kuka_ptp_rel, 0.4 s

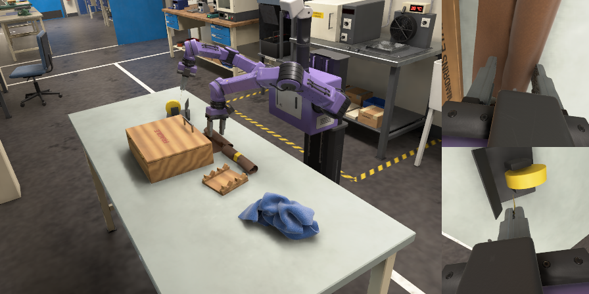R joints 140 73 65 104 -47 -119 1, 499 -408 1038, 31 -13 -94, 86 -37 34, 1. L joints 129 2 59 85 -32 -80 2, 503 -48 920, 17 1 -98, -98 -3 -17, 52. Torso joints 624. Base. Camera 1118 1264 1644, -38 -79 -48, -88 47 -8

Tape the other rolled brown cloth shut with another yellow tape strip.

R: GRIP(0.0)
L: PTP_REL {A1 -0.89, A2 -0.48, A3 -0.81, A4 -0.07, A5 -1.05, A6 1.48, A7 -0.33}
